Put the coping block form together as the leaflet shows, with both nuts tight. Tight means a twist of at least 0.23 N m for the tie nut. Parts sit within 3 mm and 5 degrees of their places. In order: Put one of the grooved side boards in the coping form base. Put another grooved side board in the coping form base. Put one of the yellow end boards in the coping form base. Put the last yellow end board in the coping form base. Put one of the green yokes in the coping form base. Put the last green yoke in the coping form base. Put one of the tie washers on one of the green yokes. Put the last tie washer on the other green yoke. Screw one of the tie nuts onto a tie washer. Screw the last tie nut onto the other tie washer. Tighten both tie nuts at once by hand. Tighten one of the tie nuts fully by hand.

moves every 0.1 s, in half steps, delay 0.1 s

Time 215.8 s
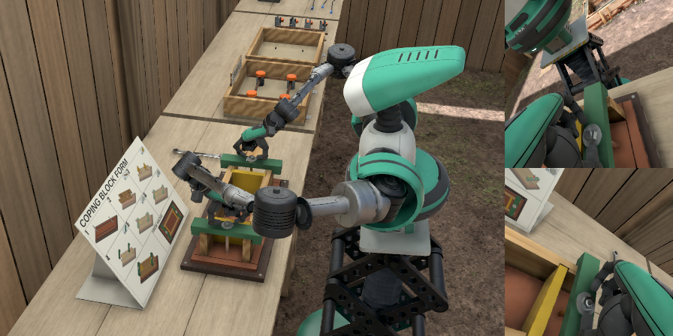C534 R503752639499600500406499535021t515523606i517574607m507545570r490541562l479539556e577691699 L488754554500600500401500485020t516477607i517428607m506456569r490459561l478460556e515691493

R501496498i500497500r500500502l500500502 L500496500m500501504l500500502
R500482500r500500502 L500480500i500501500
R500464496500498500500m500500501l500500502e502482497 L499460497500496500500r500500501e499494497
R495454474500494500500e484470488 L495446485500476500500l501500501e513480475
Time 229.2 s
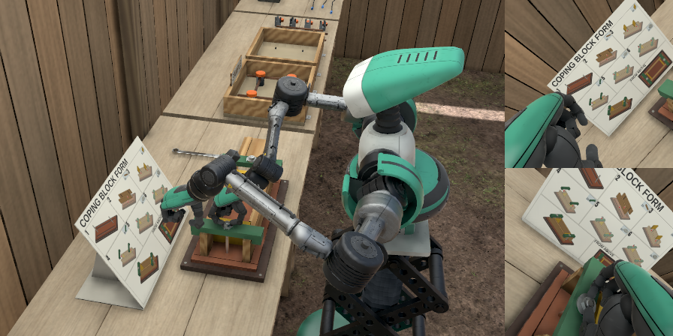C534 R486751554500600500402500521006t514532608i518560610m506545563r490543556l478542551e530692632 L463715509500600500590500456017t516476607i517431607m506457574r490460566l478461560e553692456

R497502501503526499500
R497502501503518499500e500518481
Rt509525483
hold
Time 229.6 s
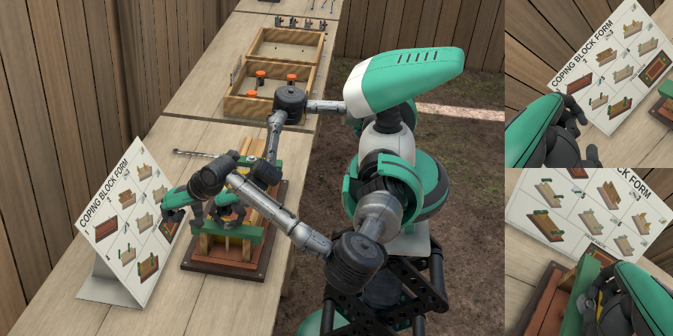C534 R486751554500600500407500536006t513532608i518560610m506545563r490543556l478542551e530698628 L463715509500600500590500456017t516476607i517431607m506457574r490460566l478461560e553692456

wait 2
Rt508520489i505480486
Rt503507497i501492496
Rt500499500i500501500
Rt500499500
Rt500498500i500503500
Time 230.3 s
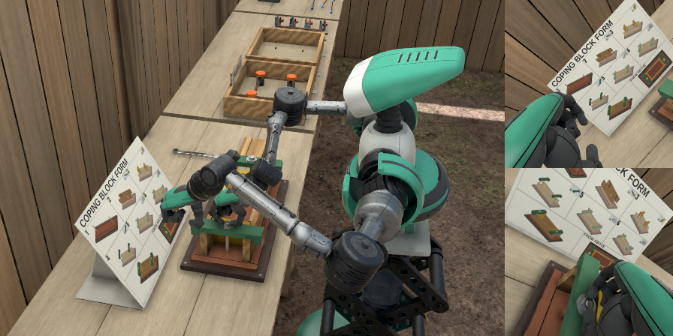C534 R486751554499600500407500537006t513531608i518559609m506545563r490543556l478542551e530698628 L463715509500600500590500456017t516476607i517431607m506457574r490460566l478461560e553692456

Rt501497500i500503500
Rt501494501i499508500m500499502r500499501l500499501
Rt502489499i498514498m500499505r500499502
Rt501485499i497520497m500498507r500498506l501498505
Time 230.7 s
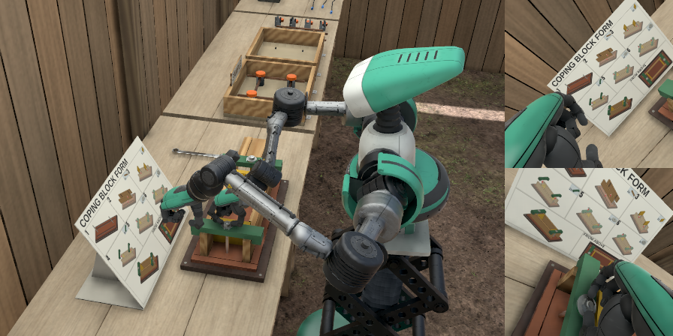C534 R486752554500600500407500538011t513528608i518563609m506545563r490543556l478542551e530698628 L463715509500600500590500456017t516476607i517431607m506457574r490460566l478461560e553692456

Rt501484502i498515500m500499507r500499504l500499503
Rt501493501i499506501m500500506r500498507l501499506
Rt501499501i500499502r500499505
R500496500t501503499m500500503r500499505l501499504
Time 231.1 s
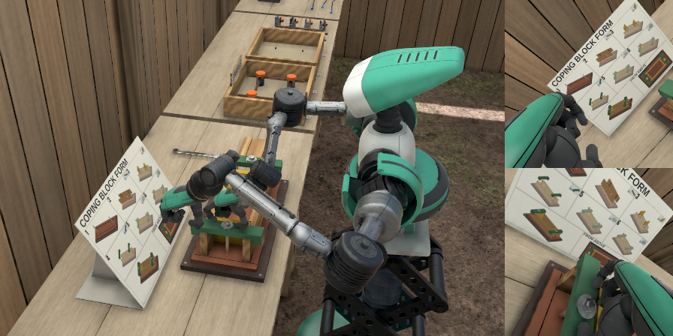C534 R486752554500600500407500538036t514511609i515582608m506543571r490541561l478540555e530698628 L463715509500600500590500456017t516476607i517431607m506457574r490460566l478461560e553692456

R500480500l500500502
R502460504m500500501l500500501
R503442525500498500500
R505432550500496500500
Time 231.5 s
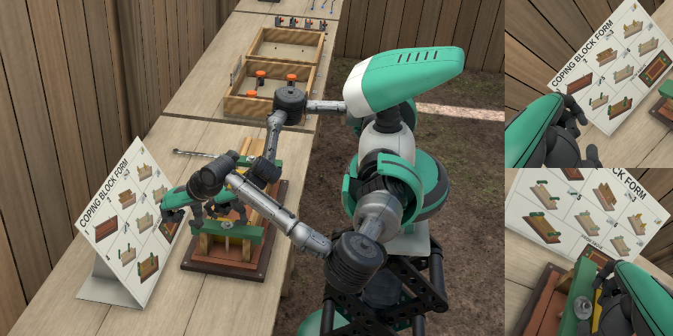C534 R486746555500600500407500538032t515514608i516579609m506543574r490540566l479539559e530695630 L463715509500600500590500456017t516476607i517431607m506457574r490460566l478461560e553692456

R507432577500492500500
R508434598500490500500
R510440611501490498500e526476611
R511444614501490498500e537478613
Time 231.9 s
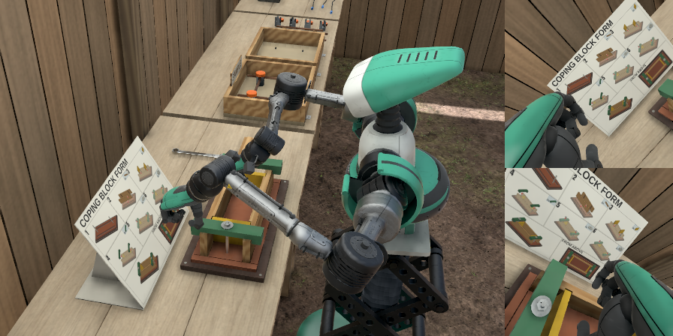C534 R487733569499600500406499533032t515514608i516579609m506543574r490540566l479539559e532691645 L463715509500600500590500456017t516476607i517431607m506457574r490460566l478461560e553692456

R512446612501490498500e544486608
R511448609501490498500e552492604
R510454599501490498500e552494585
R508462584500492500500
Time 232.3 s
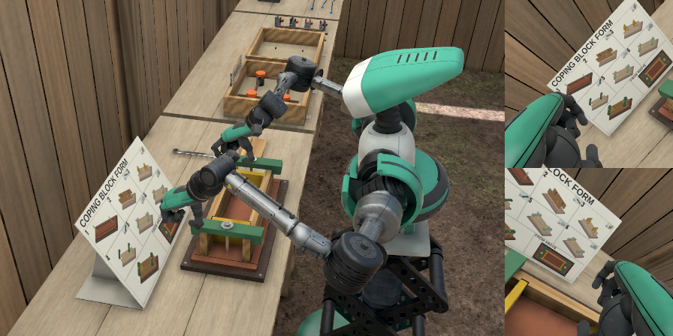C534 R490722594499600500403499526032t515514608i516579609m506543574r490540566l479539559e541688668 L463715509500600500590500456017t516476607i517431607m506457574r490460566l478461560e553693456

R506472560500494500500
R504484540501496498500
R500492519
hold
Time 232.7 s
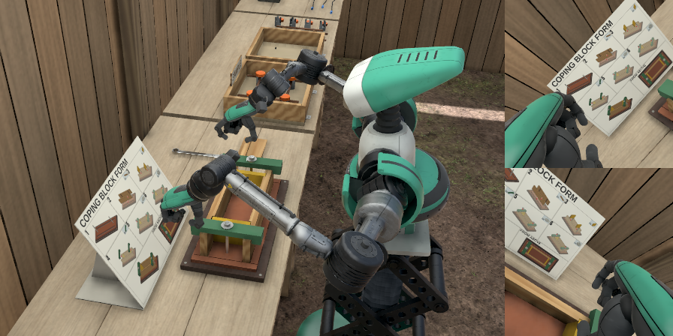C534 R491715608500600500402500521032t515514608i516579609m506543574r490540566l479539559e549688679 L463715509500600500590500456017t516476607i517431607m506457574r490460566l478461560e553692456

R500498500
hold
hold
hold
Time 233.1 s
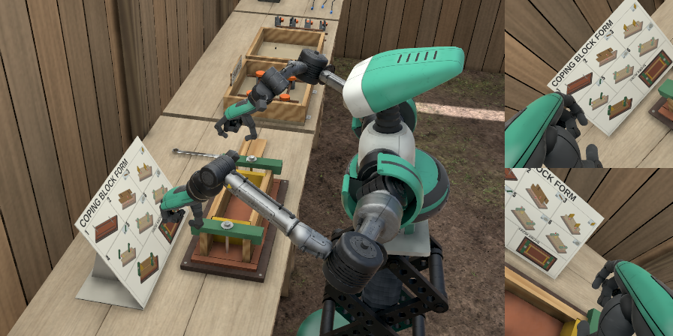C534 R491715608500600500402500521032t515514608i516579609m506543574r490540566l479539559e550688679 L463715509500600500590500456017t516476607i517431607m506457574r490460566l478461560e553692456

hold
hold
hold
hold
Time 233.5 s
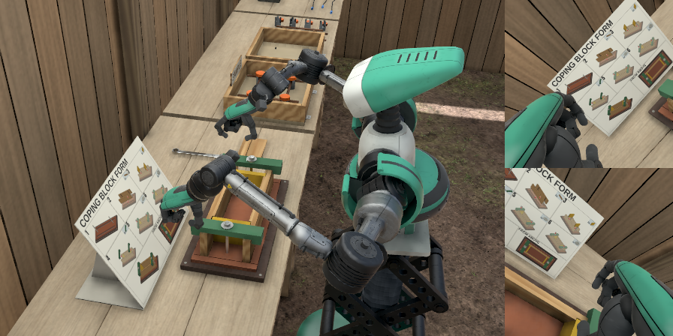C534 R491715608500600500402500521032t515514608i516579609m506543574r490540566l479539559e549688679 L463715509500600500590500456017t516476607i517431607m506457574r490460566l478461560e553692456

hold
hold
hold
hold
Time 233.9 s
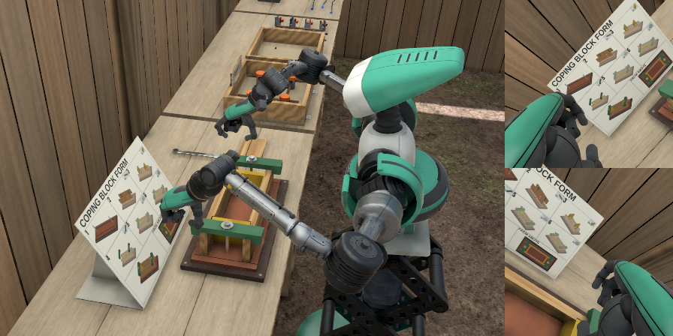C534 R491715608500600500402500521032t515514608i516579609m506543574r490540566l479539559e549688679 L463715509500600500590500456017t516476607i517431607m506457574r490460566l478461560e553692456

done
